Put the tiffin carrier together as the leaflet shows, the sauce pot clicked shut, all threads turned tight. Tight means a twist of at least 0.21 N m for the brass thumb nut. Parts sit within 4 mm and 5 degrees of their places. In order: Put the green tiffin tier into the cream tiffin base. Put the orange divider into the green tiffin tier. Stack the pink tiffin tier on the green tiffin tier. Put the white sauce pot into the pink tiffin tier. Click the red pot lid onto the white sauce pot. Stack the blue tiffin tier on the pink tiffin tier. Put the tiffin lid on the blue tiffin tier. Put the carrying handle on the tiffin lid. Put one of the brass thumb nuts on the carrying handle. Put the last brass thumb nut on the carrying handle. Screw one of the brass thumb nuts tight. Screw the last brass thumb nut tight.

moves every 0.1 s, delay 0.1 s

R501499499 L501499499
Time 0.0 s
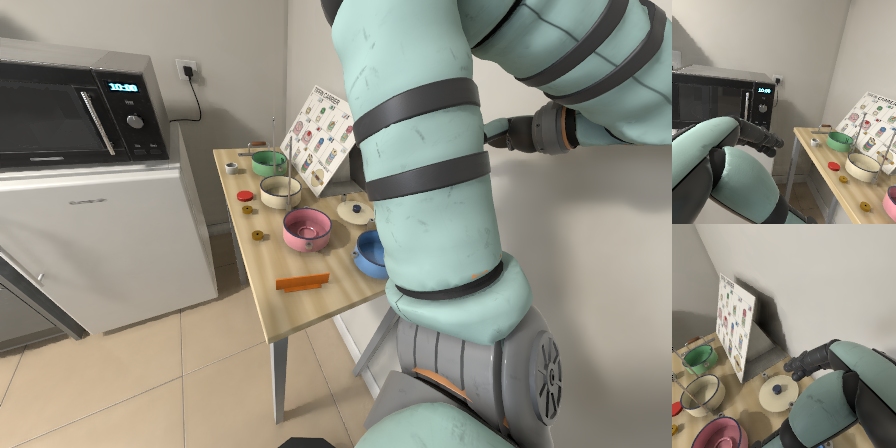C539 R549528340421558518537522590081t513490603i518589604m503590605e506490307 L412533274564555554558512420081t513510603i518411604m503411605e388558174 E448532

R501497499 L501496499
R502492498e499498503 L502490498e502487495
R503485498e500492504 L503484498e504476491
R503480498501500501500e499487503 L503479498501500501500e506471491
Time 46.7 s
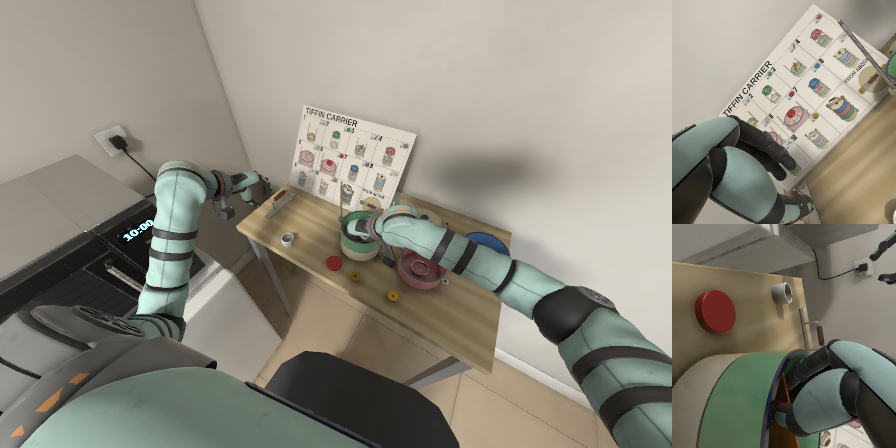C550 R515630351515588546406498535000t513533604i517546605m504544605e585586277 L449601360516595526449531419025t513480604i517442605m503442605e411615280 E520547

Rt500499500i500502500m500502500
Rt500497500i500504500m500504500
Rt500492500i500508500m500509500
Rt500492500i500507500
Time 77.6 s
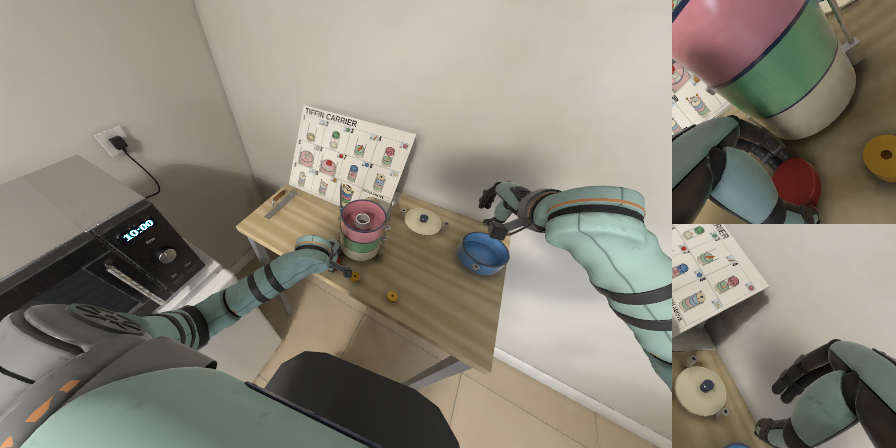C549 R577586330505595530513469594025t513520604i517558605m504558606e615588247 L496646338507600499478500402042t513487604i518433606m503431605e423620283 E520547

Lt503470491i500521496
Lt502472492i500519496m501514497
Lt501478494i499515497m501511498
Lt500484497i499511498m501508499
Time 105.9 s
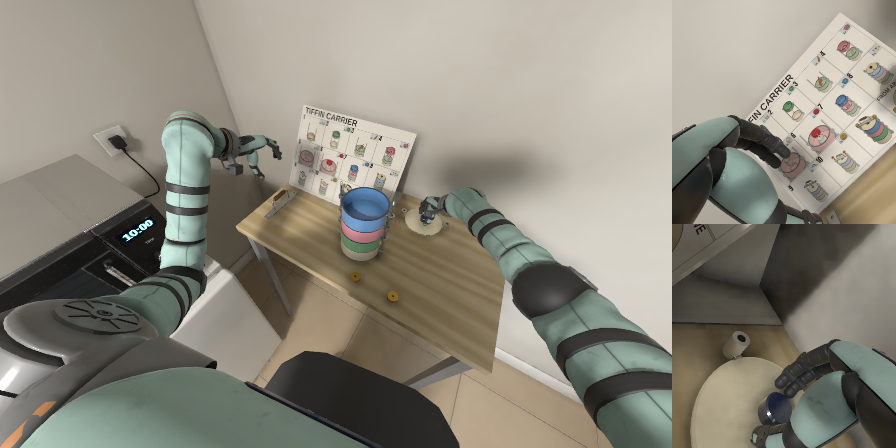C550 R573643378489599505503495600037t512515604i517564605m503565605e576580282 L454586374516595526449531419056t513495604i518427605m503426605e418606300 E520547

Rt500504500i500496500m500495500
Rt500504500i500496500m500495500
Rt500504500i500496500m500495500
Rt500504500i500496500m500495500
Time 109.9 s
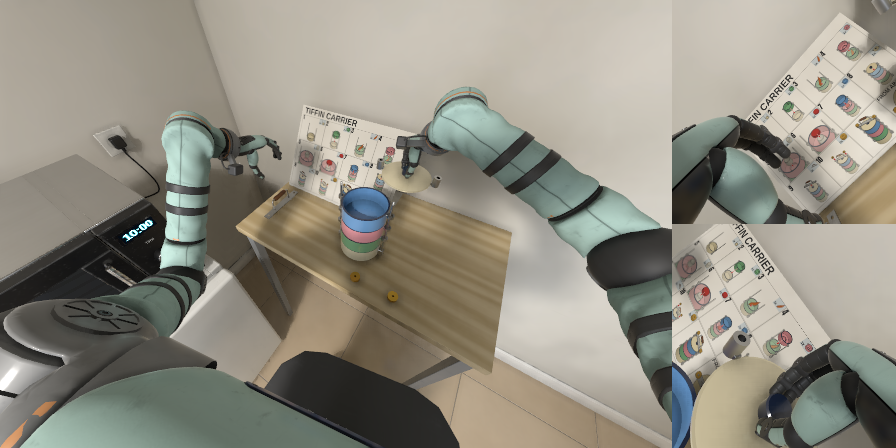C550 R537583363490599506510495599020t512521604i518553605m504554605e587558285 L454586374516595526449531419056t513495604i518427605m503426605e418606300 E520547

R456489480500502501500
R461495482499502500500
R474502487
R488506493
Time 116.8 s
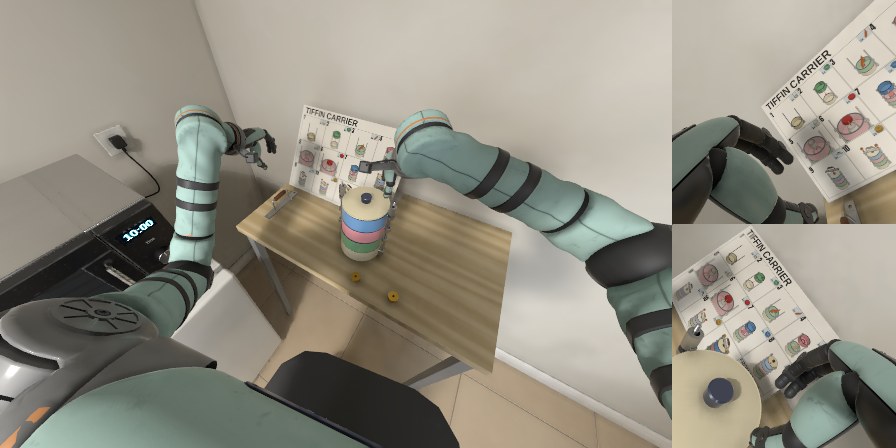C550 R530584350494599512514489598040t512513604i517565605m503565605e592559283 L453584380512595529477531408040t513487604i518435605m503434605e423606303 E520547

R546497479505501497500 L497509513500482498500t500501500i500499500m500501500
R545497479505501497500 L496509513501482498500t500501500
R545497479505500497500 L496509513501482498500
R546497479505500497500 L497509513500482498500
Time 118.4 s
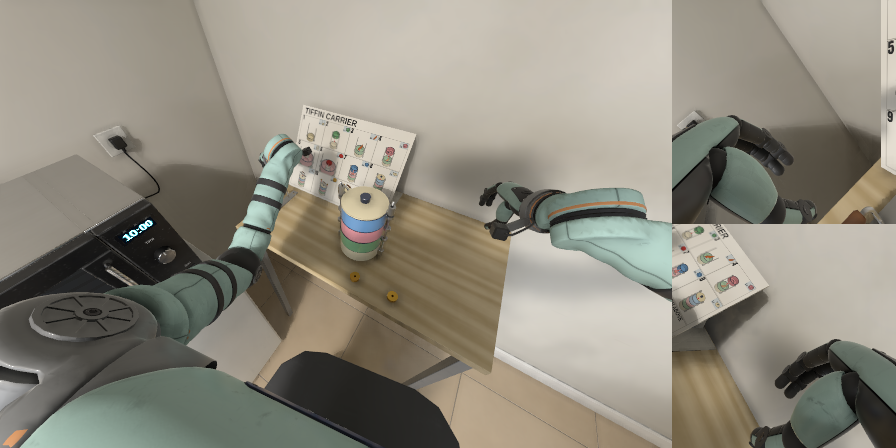C550 R577586330504595530513470594040t512513604i517565605m503565605e626564244 L447613403492595530575525439036t513485604i517436605m503436605e446605309 E520547

L500523500500494499500
L499511499500497500500
hold
hold
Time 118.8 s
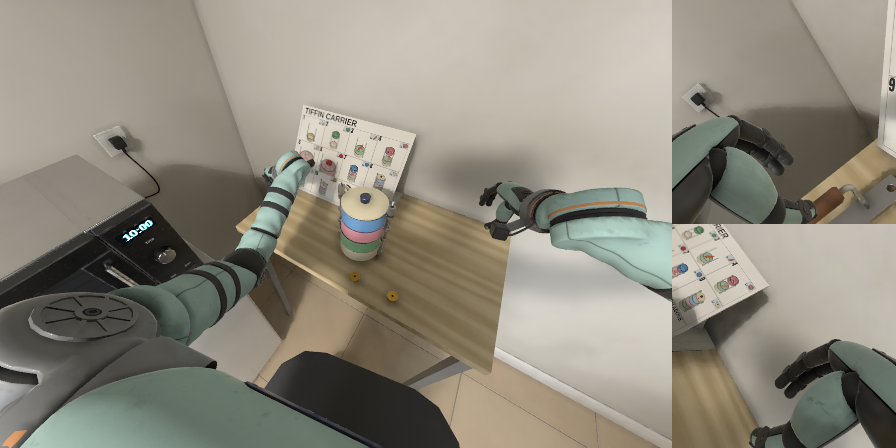C550 R577586330504595530513470594040t512513604i517565605m503565605e626564244 L446625403490595528582524449036t513485604i517436605m503436605e448606308 E520547

hold
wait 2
R499499500 L498499499
hold
hold
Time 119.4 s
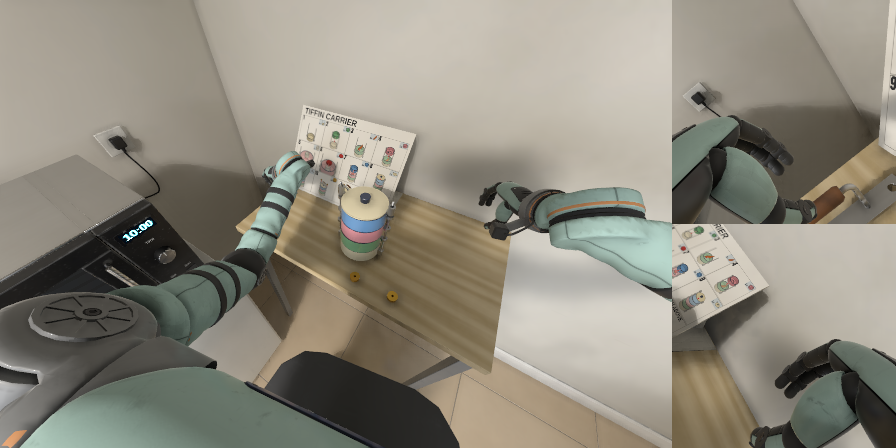C550 R577586330504595530513470594040t512513604i517565605m503565605e625564244 L446625403490595528582524448036t513485604i517436605m503436605e448606308 E520547

L499499499
L499504499
L499511500
L499518500
L499522500
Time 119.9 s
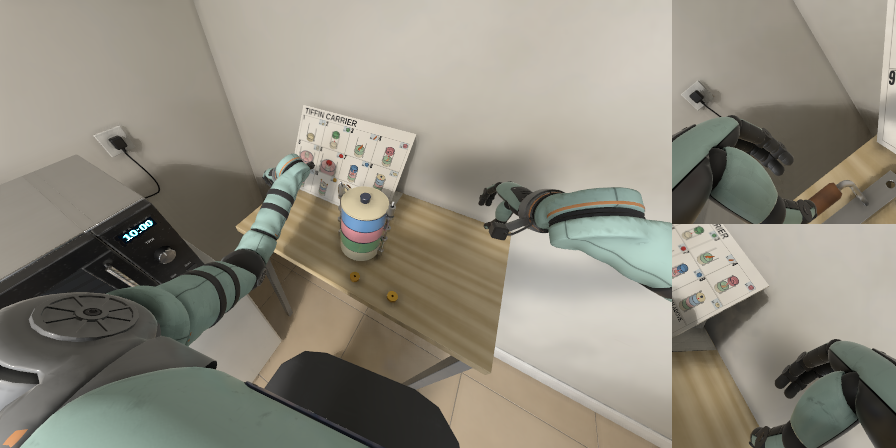C550 R577586330504595530513470594040t512513604i517565605m503565605e625564244 L446629404490595528582524448036t513485604i517436605m503436605e447606308 E520547

L499519499
L500511499
L500504499
hold
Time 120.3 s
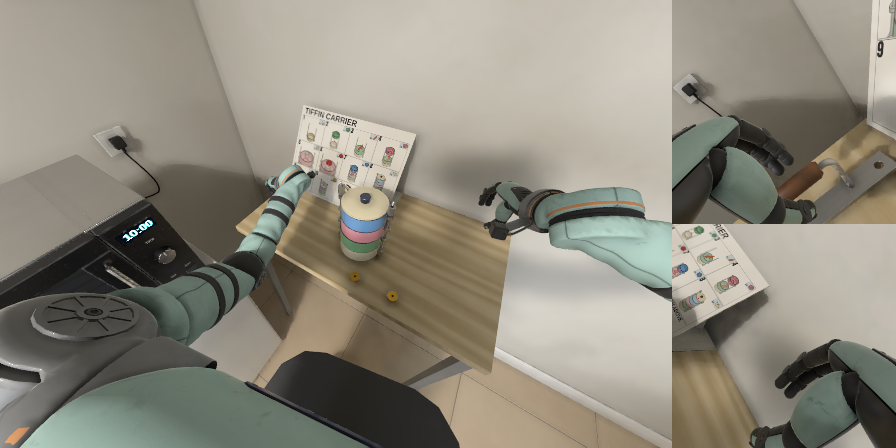C550 R577586330504595530513470594040t512513604i517565605m503565605e625564244 L446636404490595528582524448036t513485604i517436605m503436605e447607307 E520547

hold
Lt500497500i500502500m500503500
Lt500495500i500505500m500505500
Lm500505500
Lt500496500i500505500m500505500
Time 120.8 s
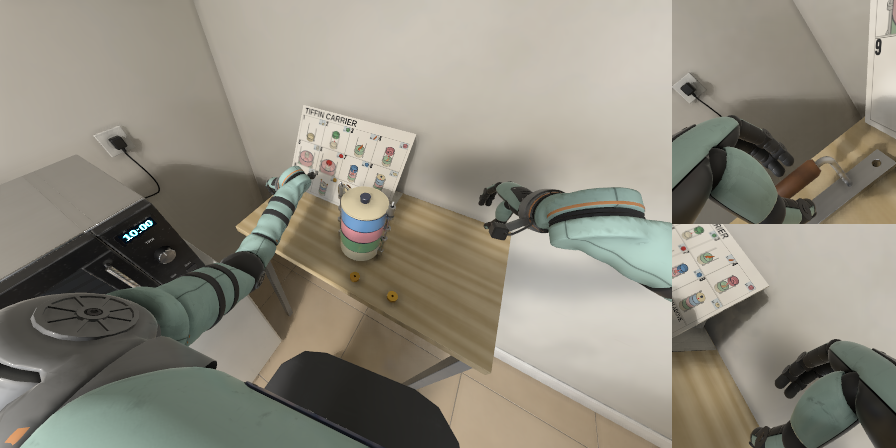C550 R577586330504595530513470594040t512513604i517565605m503565605e625564244 L446637404490595528582524448030t513482604i517439605m503439605e447607307 E520547

Lt500496500i500504500m500505500
Li500504500m500505500
Lt500496500i500505500m500505500
Lt500496500i500505500m500505500
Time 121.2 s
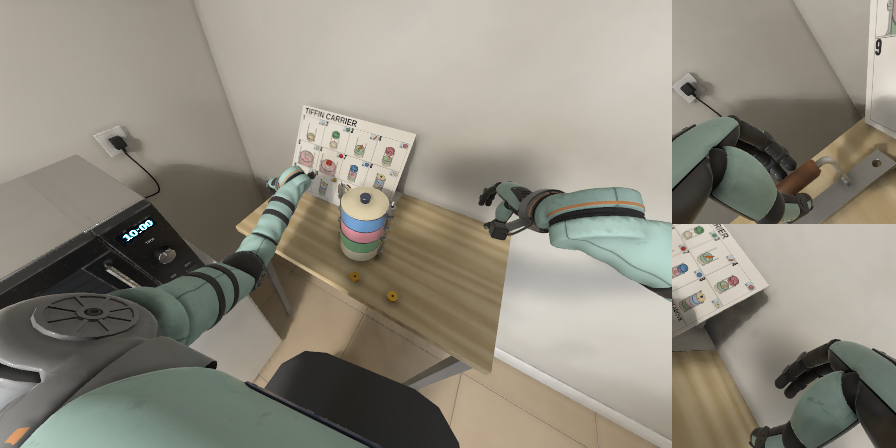C550 R577586330504595530513470594040t512513604i517565605m503565605e625564244 L446637404490595528582524448021t513478604i517444605m503445605e447607307 E520547

Lt500496500i500505500m500505500
Lt500496500i500505500m500506500
Lt500496500i500505500m500500499
Lt500498499i500501499m500502499
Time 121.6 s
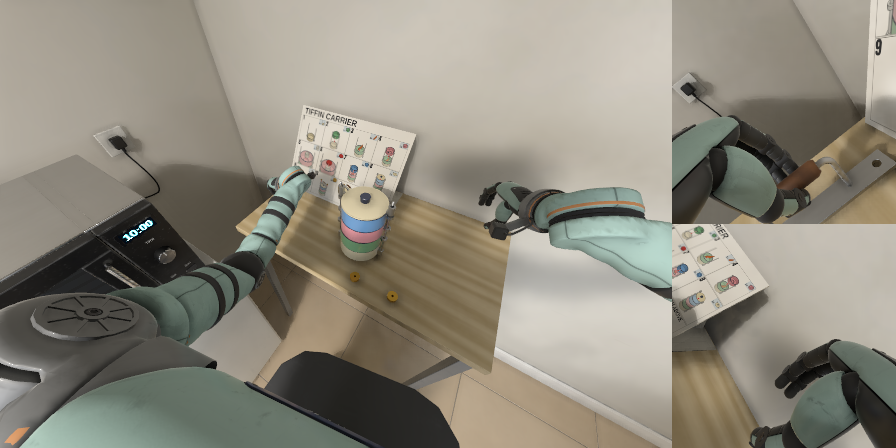C550 R577586330504595530513470594040t512513604i517565605m503565605e625564244 L446637404490595528582524448013t513475605i517449606m503450606e447607307 E520547

Lt500493498i500504498m501503498
Lt501488496i500507497m501506498
Lt501487496i500508497
Lt501487496
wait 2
L500492499
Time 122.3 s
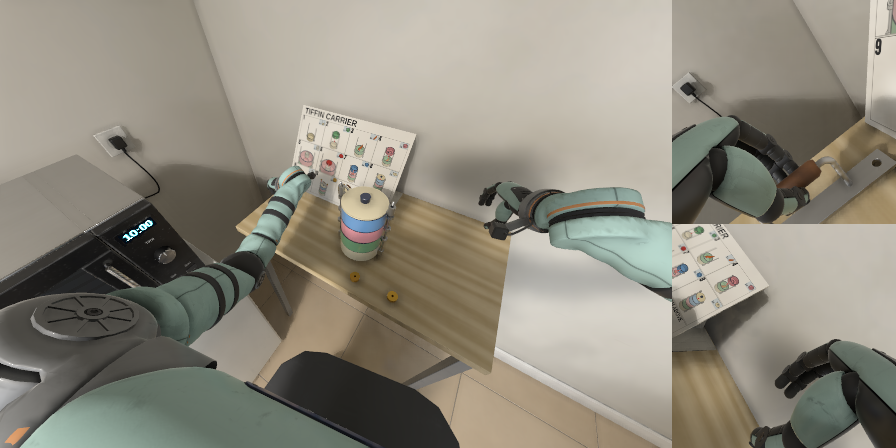C550 R577586330504595530513470594040t512513604i517565605m503565605e625564244 L446637404490595528582524448011t513474604i518450605m504450605e447607307 E520547

L501484499
L505474498500501500500
L511467496500503500500
L516467494500508500500e502500501
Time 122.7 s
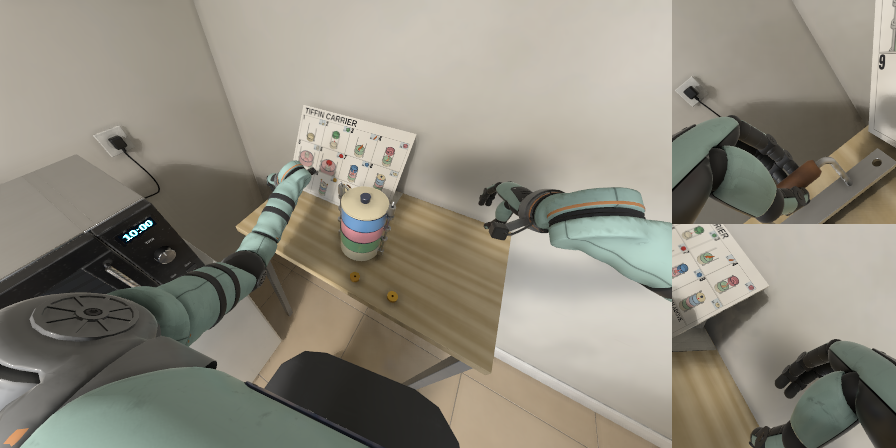C550 R577586330504595530513470594040t512513604i517565605m503565605e626564244 L448629403490595528582524447011t513474604i518450605m504450605e449606307 E520547

L520471494500513500500
L521472494500516500500
L524472494501517500500
L527471493501518500500
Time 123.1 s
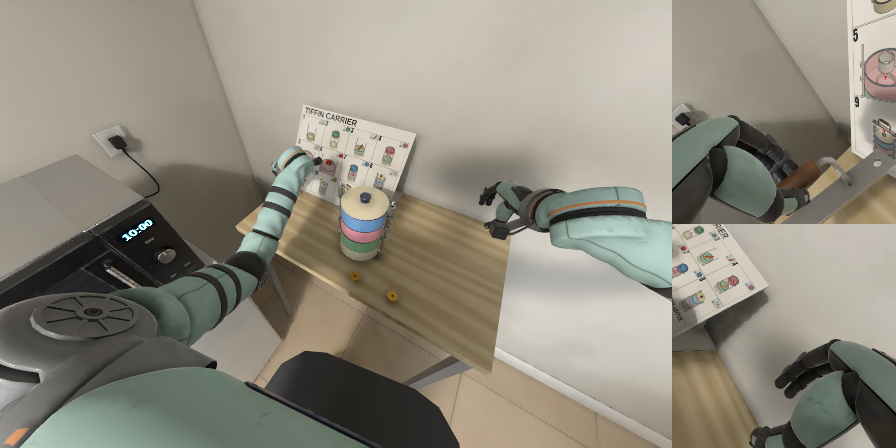C550 R577586330504595530513470594040t512513604i517565605m503565605e625563244 L457616401496595530569524432011t513474604i518450605m504450605e449607306 E520547

L529469491500518500500
L531467489500518500500
L532468486500518500500e507495504
L532468482500518500500e508496503
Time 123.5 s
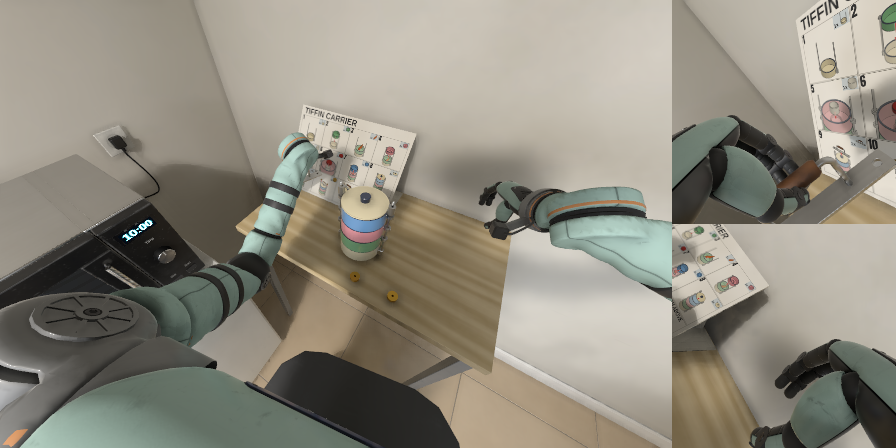C550 R577586330504595530513470594040t512513604i517565605m503565605e625564244 L470603397504595531548525416011t513474604i518450605m504450605e451606307 E520547

L531469480500518500500e505495504
L528472479500518500500e500494506
L525474479500518500500e502495505
L524475478499518499500t502487496i499507498e505495504
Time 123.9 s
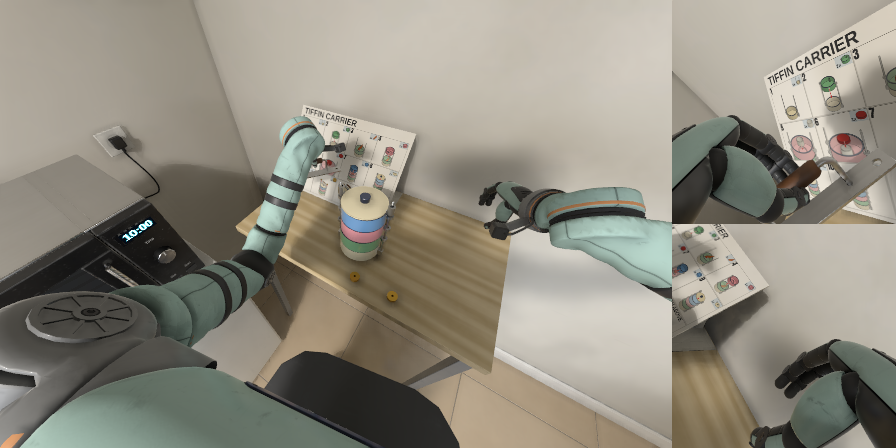C550 R577586330504595530513470594040t512513604i517565605m503565605e625564244 L484591389512595529523526406011t513474604i518450605m504450605e453605308 E520547

L524476476499518499500e502493506
L525476474500518500500e505494505
L525476472500518500500e506493506
L524476472499518499500e504491508
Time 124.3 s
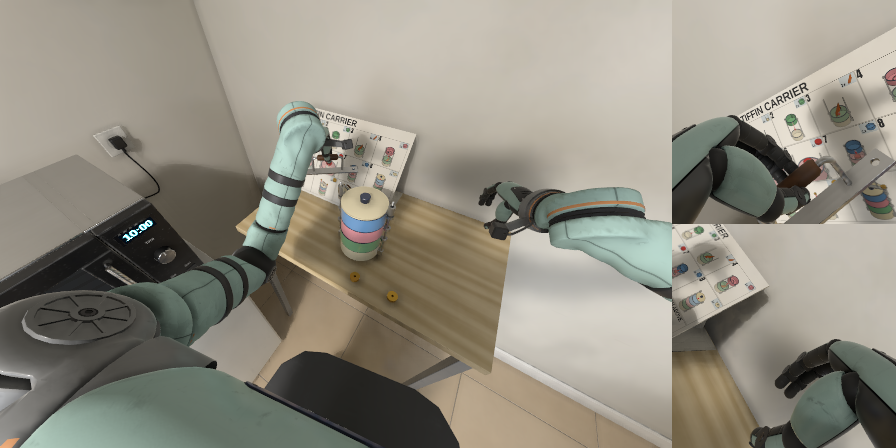C550 R577586330504595530513470594040t512513604i517565605m503565605e625564244 L495581378519595525497526403011t514473604i517450605m504451605e455602310 E520547

L522478473499518500500e506491507
L521481474499518500500e501490508
L520484476499518500500e498491508
L517488479499518499500
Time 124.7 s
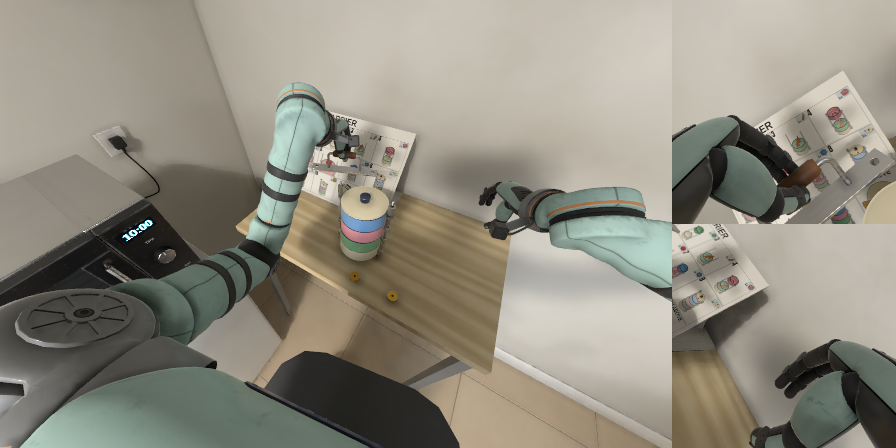C550 R577586330504595530513470594040t512513604i517565605m503565605e625564244 L506573367525595519471526408011t514473604i517450605m504451605e456599314 E520547

L515492481499518499500
L517498479499514500500
L518505477500509500500e499504497
L512510484500505499500e489505498
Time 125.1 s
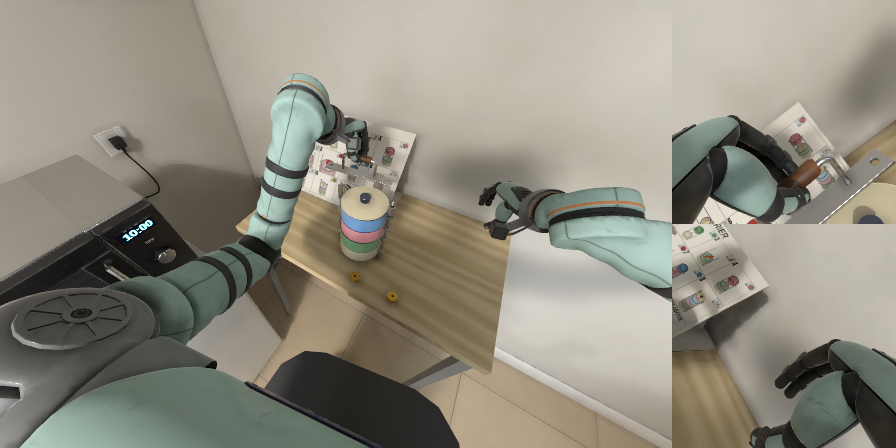C550 R577586330504595530513470594040t512513604i517565605m503565605e625564244 L513571359528595513452525416011t514473604i517450605m504451605e457598314 E520547

L504512494499503499500e488506498
L499507499
hold
hold
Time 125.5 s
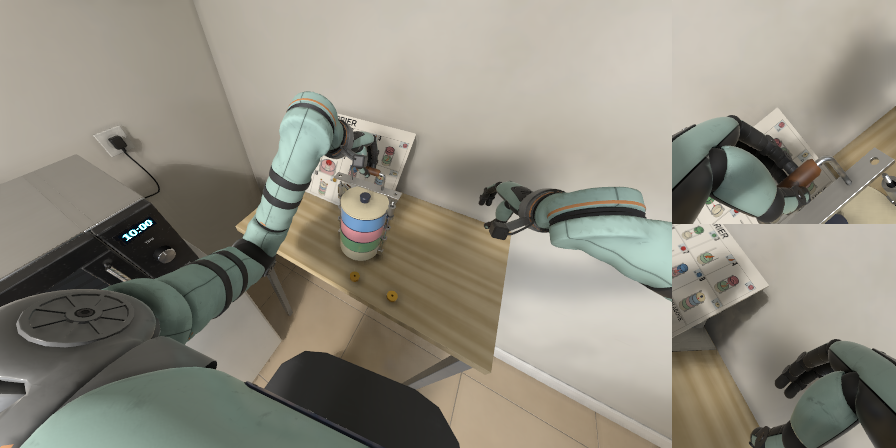C550 R577586330504595530513470594040t512513604i517565605m503565605e625564244 L516576355529595511447525419011t514473604i517450605m504451605e454600313 E520547

hold
L500500498500501500500
L500502498500503500500
L499503499499503500500
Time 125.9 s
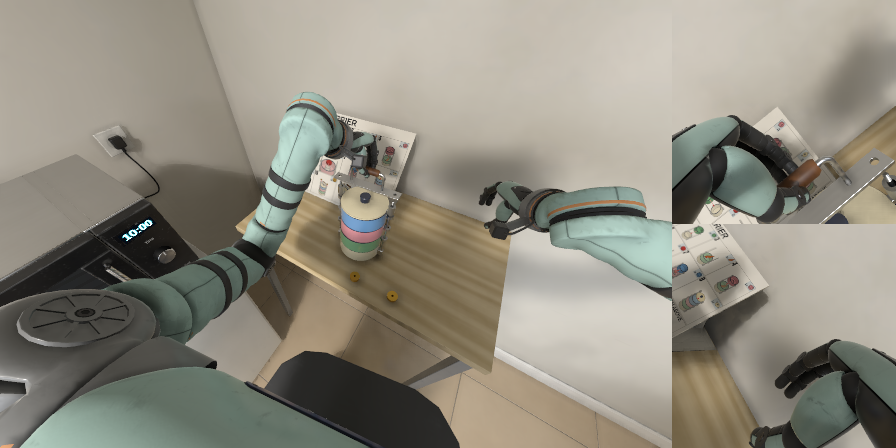C550 R577586330504595530513470594040t512513604i517565605m503565605e625564244 L516576355529595510446525419011t514473604i517450605m504451605e453601312 E520547

L499502499499503500500
L499500499
hold
hold
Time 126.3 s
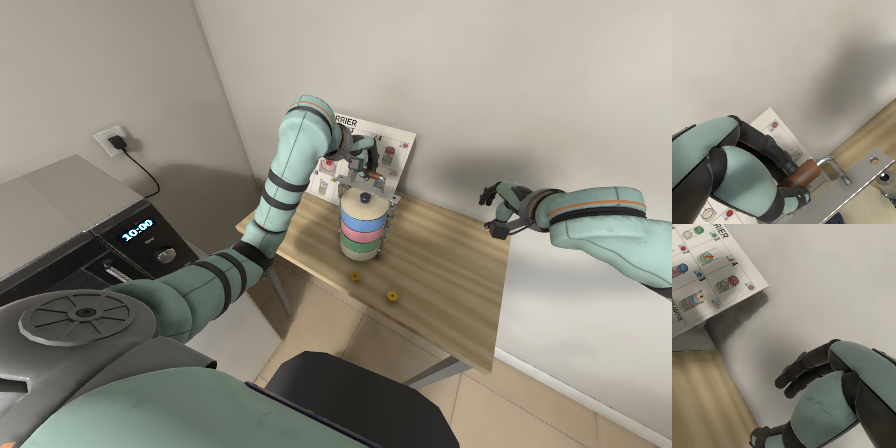C550 R577586330504595530513470594040t512513604i517565605m503565605e625564244 L516578355530595508444524421011t514473604i517450605m504451605e453601312 E520547

hold
L499501498
L499503498t500487495
L498504499
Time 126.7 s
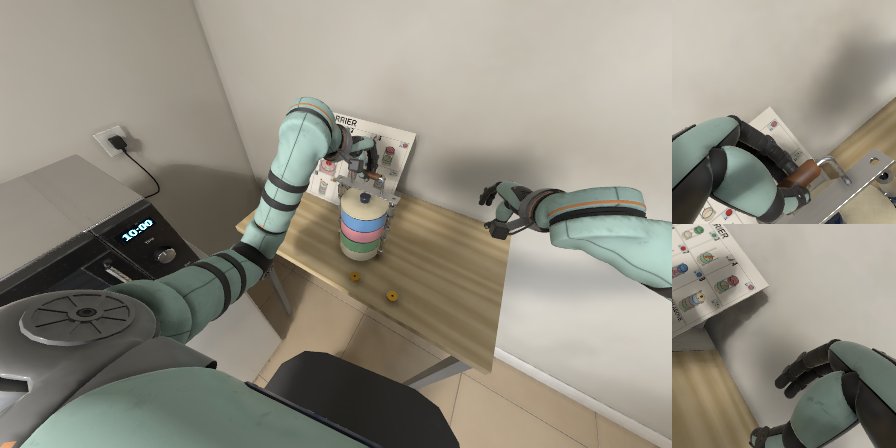C550 R577586330504595530513470594040t512513604i517565605m503565605e625564244 L516579354529595508444524421011t514473604i517450605m504451605e452602311 E520547

L498504499
L499503499
L499503499
L499504499
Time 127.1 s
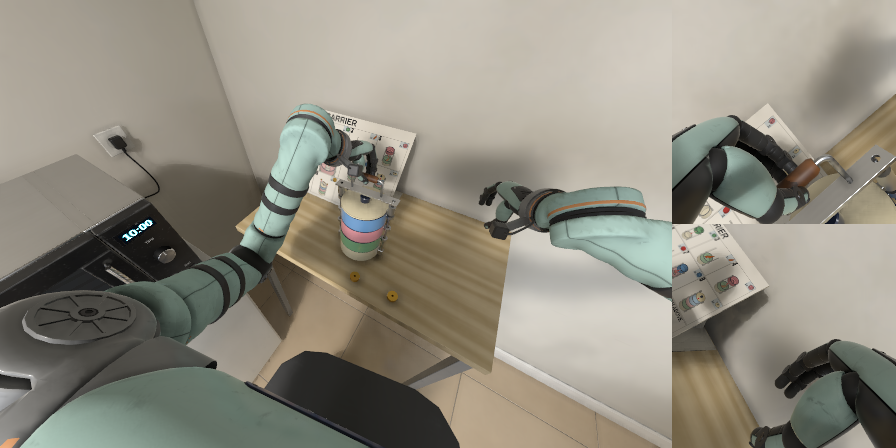C550 R577586330504595530513470594040t512513604i517565605m503565605e625564244 L516581355530595508444524421010t514473604i517450605m504451605e452603310 E520547

L500505498
L500505499
L500503499t500494499i500506498
L499500499m500501500
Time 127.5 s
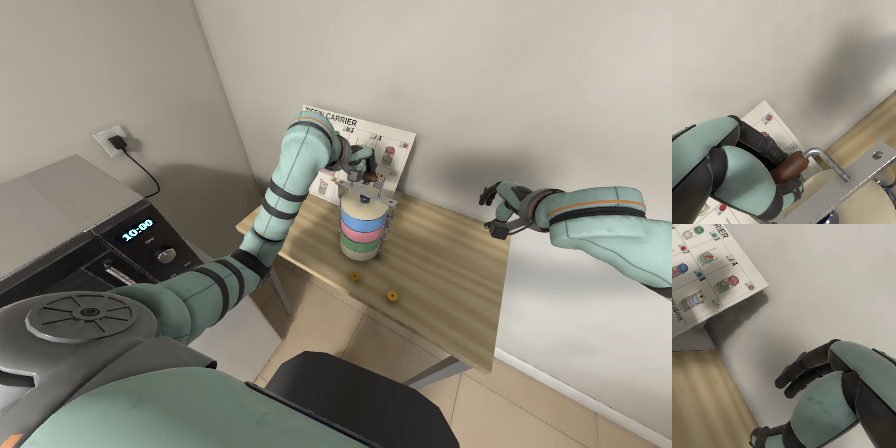C550 R577586330504595530513470594040t512513604i517565605m503565605e625564244 L516584355529595508444524421000t514465601i517454604m504455604e451605309 E520547

Li500505498m500501500
Lt500495499m500502500
Lt501494498i500505498
L499496499
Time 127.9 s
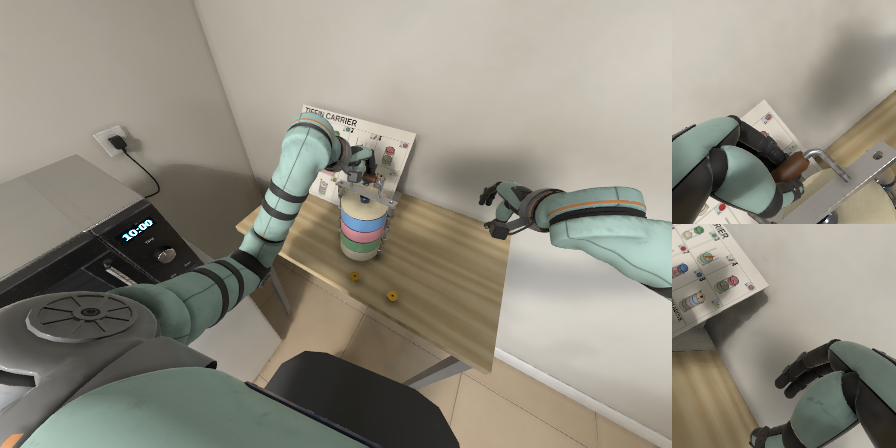C550 R577586330504595530513470594040t512513604i517565605m503565605e625564244 L516584355530595508444524421000t513465602i518455603m504456604e451605309 E520547

L499491499m500501499
L500487499
L499487499m500501500
L499490499
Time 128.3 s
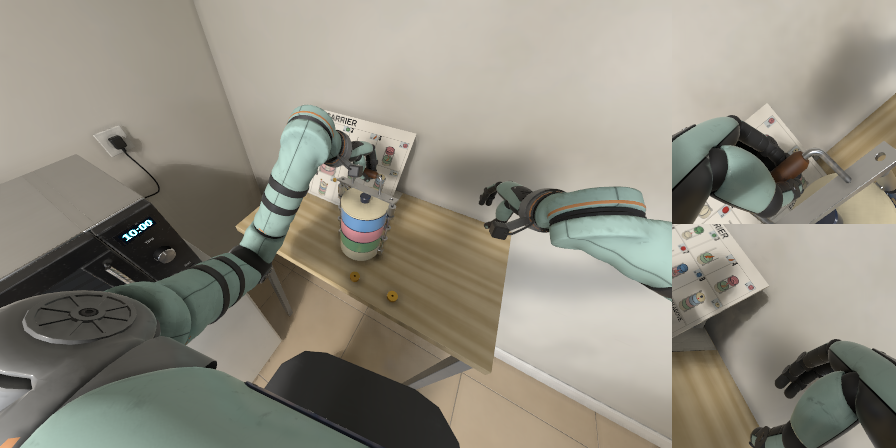C550 R577586330504595530513470594040t512513604i517565605m503565605e625564244 L516580354529595508444524421000t513465602i518456603m504457603e452602311 E520547

Lt501494498i499504499
L499497499
hold
Lt501493498i500505498
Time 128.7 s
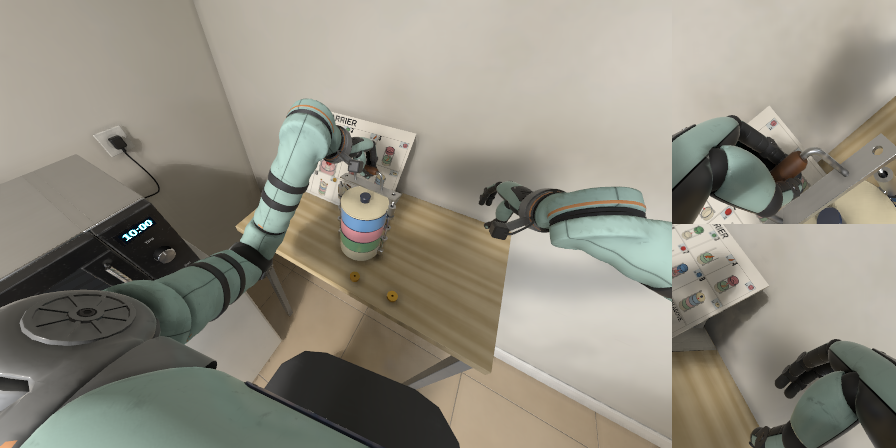C550 R577586330504595530513470594040t512513604i517565605m503565605e625564244 L516579355529595508444524421000t513465602i517456604m504457604e452602312 E520547

L499498498501499500500m500501499
L499499498502497501500
L500500498503495503500
L501502498504491506500
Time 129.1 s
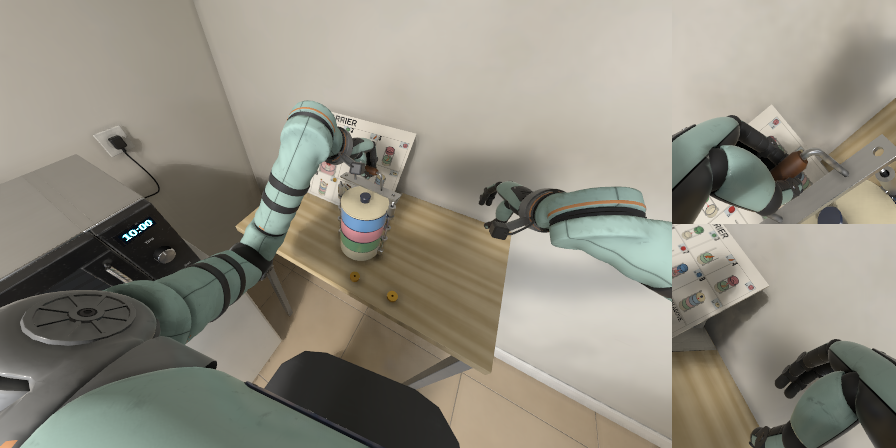C550 R577586330504595530513470594040t512513604i517565605m503565605e625564244 L516579354527596512446525419000t513464602i518456604m504457603e452602311 E520547

L501503498504489507500
L501503498505488507500
L500502498505490506500
L500500498503493504500
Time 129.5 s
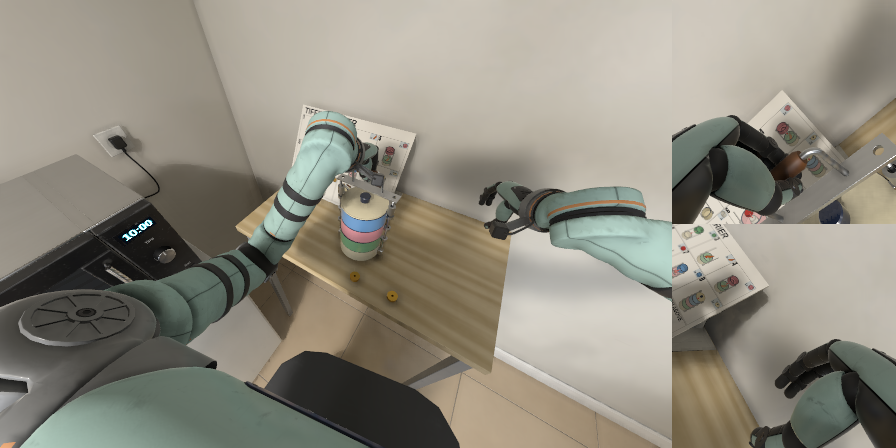C550 R577586330504595530513470594040t512513604i517565605m503565605e625564244 L516581355514596522458526413000t513464602i518456604m504457603e456602311 E520547

L499499498502496503500
hold
L499498499500500500500
hold
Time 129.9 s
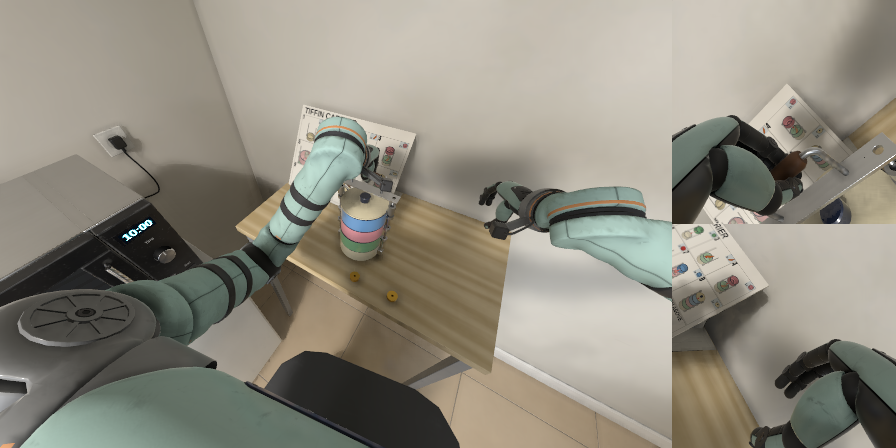C550 R577586330504595530513470594040t512513604i517565605m503565605e625564244 L516582354511596524460526412000t513464602i518456604m504457603e457602310 E520547

hold
L499499499
L499502498499499501500
L499504498
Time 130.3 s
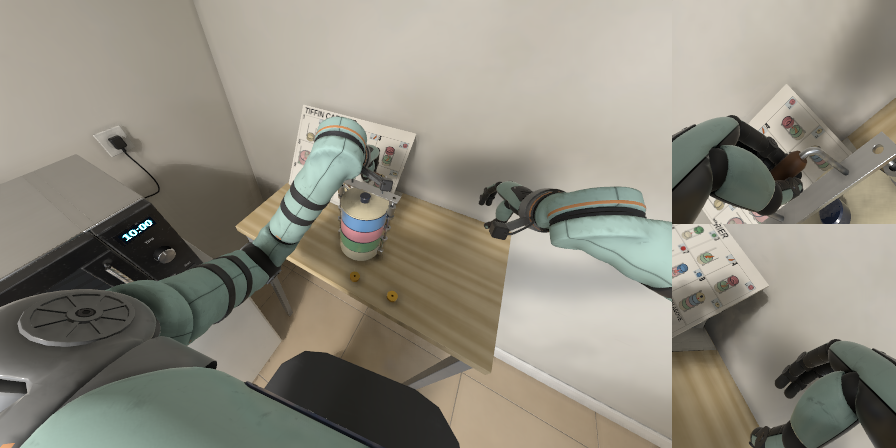C550 R577586330504595530513470594040t512513604i517565605m503565605e625564244 L516582354511597523461526412000t513464602i518456604m504457603e457602310 E520547

L500504499
L499503499
L498504499
L498504499
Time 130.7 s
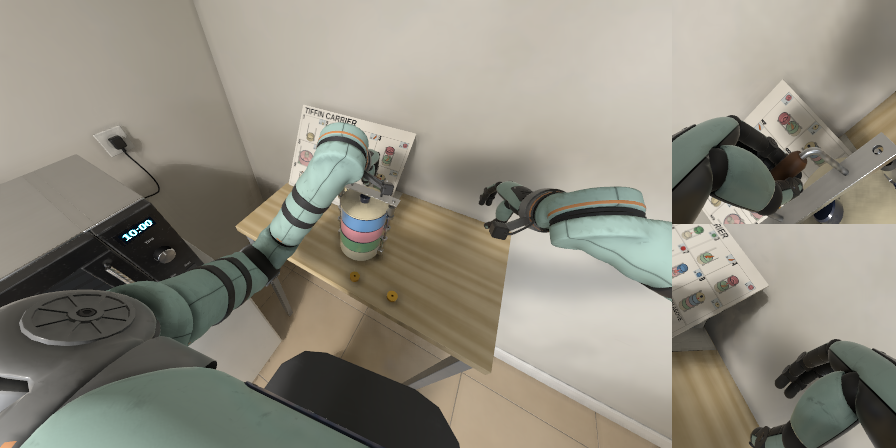C550 R577586330504595530513470594040t512513604i517565605m503565605e625564244 L517585354510597523461525411000t513464602i518456604m504457603e456603309 E520547

L499503499
L499503499
L499504499
L499502499
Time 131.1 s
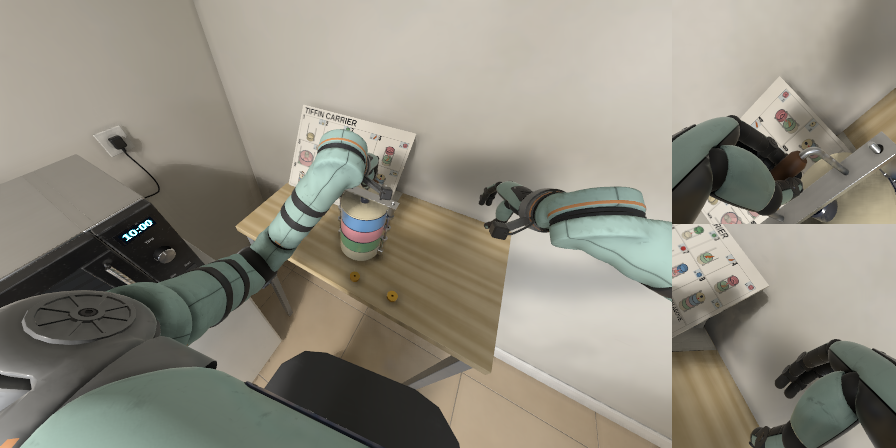C550 R577586330504595530513470594040t512513604i517565605m503565605e625564244 L517587354510597523461525411000t513464602i518456604m504457603e454604309 E520547

hold
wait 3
L498499499
hold
hold
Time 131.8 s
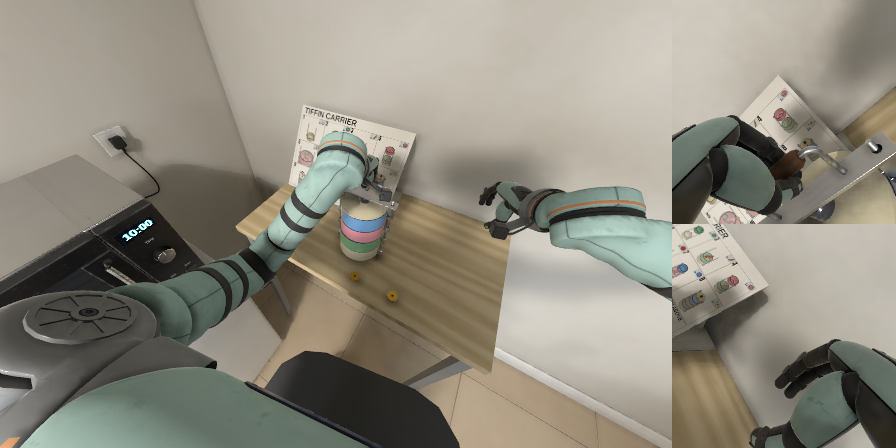C550 R577586330504595530513470594040t512513604i517565605m503565605e625564244 L516588354510597523461525411000t513463602i518456604m504457603e454604309 E520547

hold
Rt500499500i501503501m500501500
Rt500492501i501510502m501506501
Rt500484501i502516501m501515502
Rt500480499i502516499m502520500
Rt500484498i502514497m502518499
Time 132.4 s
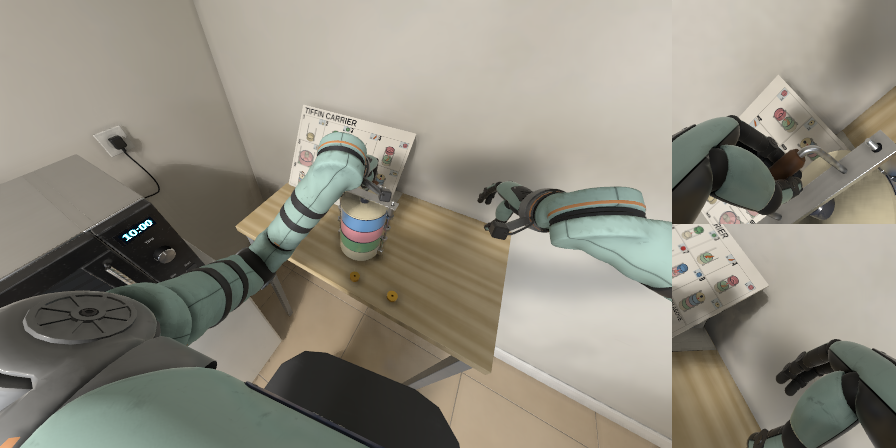C550 R577586330504595530513470594062t512502606i519578607m504575607e625564244 L516588354510597523461525411000t513463602i518456604m504457603e454604309 E520547

Ri501509498
hold
hold
hold
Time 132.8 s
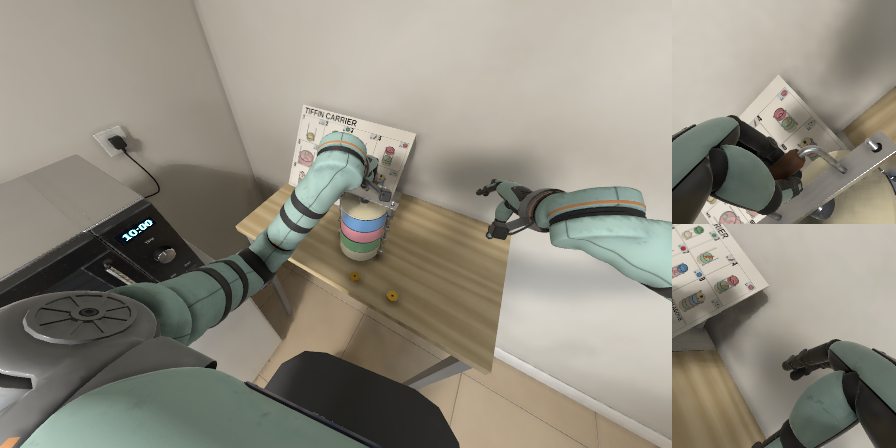C550 R577586330504595530513470594081t512490603i520589604m506589605e625564244 L516588354510597523461525411000t513463602i518456604m504457603e454604309 E520547

hold
Le488491509
Le474480521
L499498499i499506498e468471526
Le469466526
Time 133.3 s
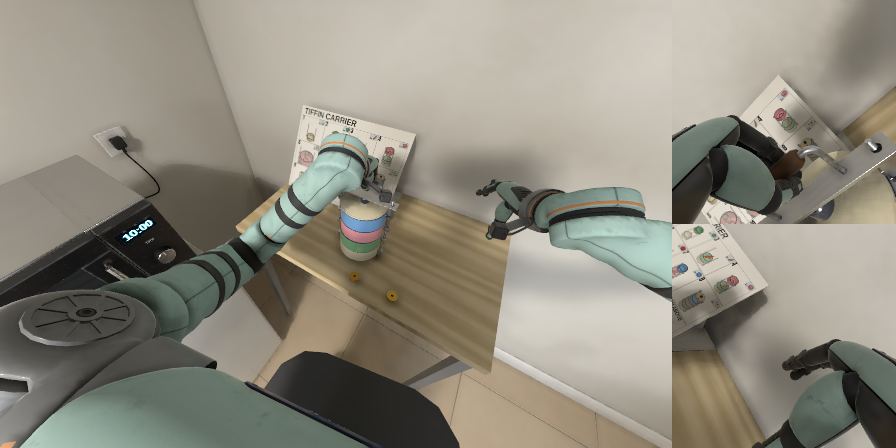C550 R577586330504595530513470594081t512490603i520589604m506589605e625564244 L517588354510597523461525412000t513463602i518456604m504457603e445597316 E520547

Lm500502500e471461524
Le473458521
Le481467514
hold
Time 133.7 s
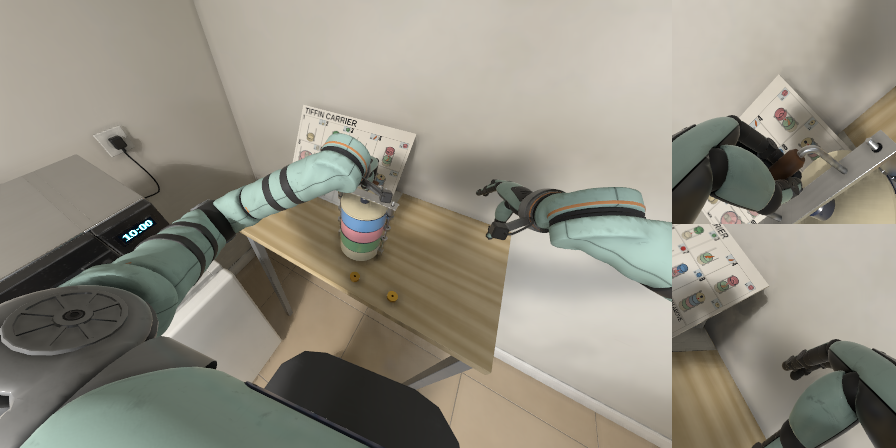C550 R577586330504595530513470594081t512490603i520589604m506589605e625564244 L517588354510597524461526411000t513464602i517456604m504458604e435582324 E520547

L499498498t501493498
Li500506498
Lt501493497
L499499499m500502499
Lt501497499i500501500m499500500
Lt500512503i501485503m499489503
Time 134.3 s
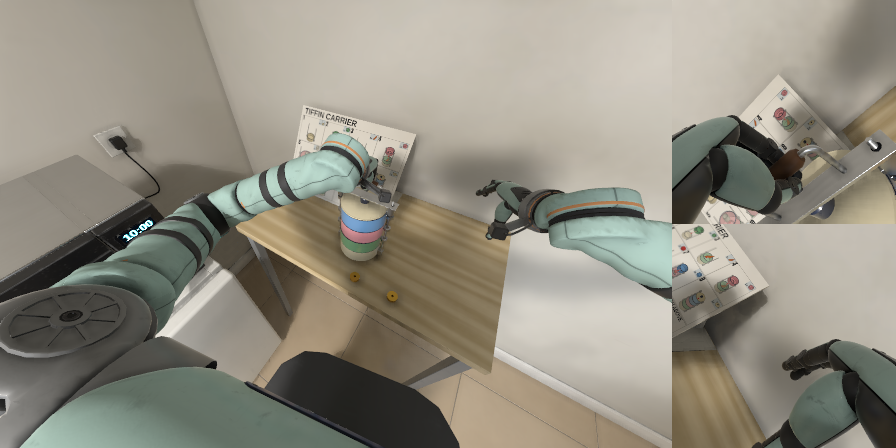C550 R577587330504595530513470594081t512490603i520589604m506589605e625564244 L516588354510597523461525411000t513463602i517456605m504458604e434581324 E520547

Lt499531505i502473504m500470505
Lt500538503i502464501m502460503
Lt501532499m502463499
Lt501523496i501484497
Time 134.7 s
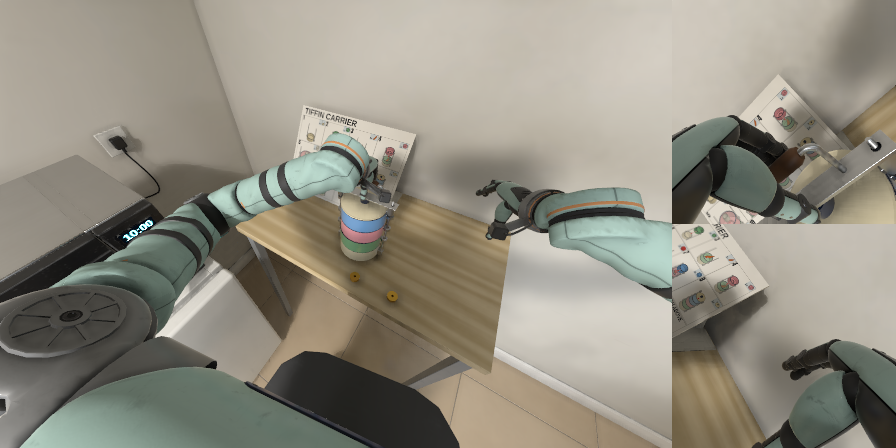C550 R577587330504595530513470594081t512490603i520589604m506589605e625564244 L516588354510597523461525411064t513497607i519422607m504421608e434581324 E520547

Li501489497m501489497
hold
R499498499t500506501i500498501m500498500 L499498499i500494498
R497494498t500512501i500493501m500492500 L499493499
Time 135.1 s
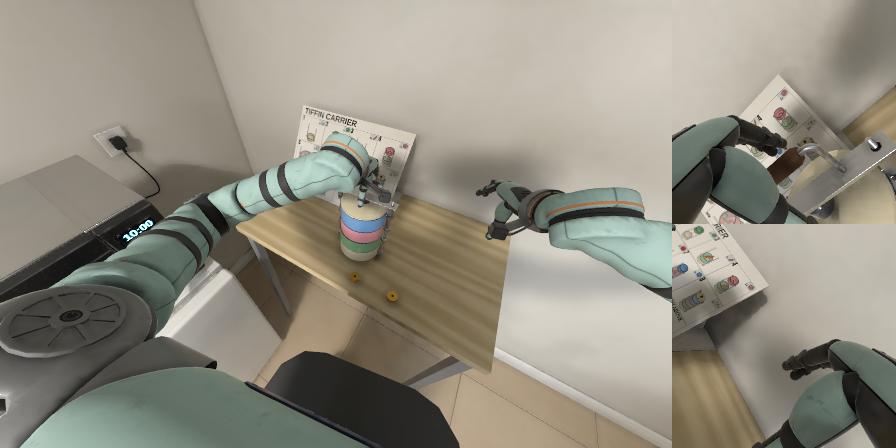C550 R577586330504595530513470594081t512491604i520589604m506589605e625564244 L516588354510597523461525411081t513510603i520412605m505410605e434581324 E520547

R493492496t500515501i500488501m500488500 L499487499t499494501i500502501m500502500
R483503492497497500500t500513500i500488500m500488500 L499478494t500488501i500508501m500508500
R474518488494495500500t500510500i500489500m500488500 L498470487499500501500t500485501i500512501m500512500
R469529486493494500500t500506500i500495500m500495500 L495475473497502502500t500488500i500511500m500512500
